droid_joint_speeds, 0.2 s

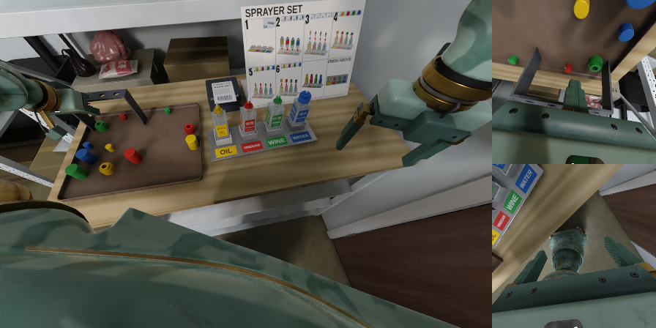R joints 121 43 -95 122 -107 109 -137, 397 -156 201, -1 0 -100, 0 -100 0, 110. L joints 61 114 -74 117 81 -41 -126, 384 591 99, 54 20 -82, -38 93 -1, 0. Torso joints 279. Base. Head 18 60. Camera 154 21 457, 48 15 -87, 31 -95 0

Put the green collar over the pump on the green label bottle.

[-0.01, 0.00, -0.01, 0.00, 0.00, -0.01, -0.01, 0.00, 0.06, 0.01, -0.42, -0.30, -0.49, 0.50, 0.12, 1.00, 0.002, 0.000, 0.000, 0.00, 0.00, 0.00]
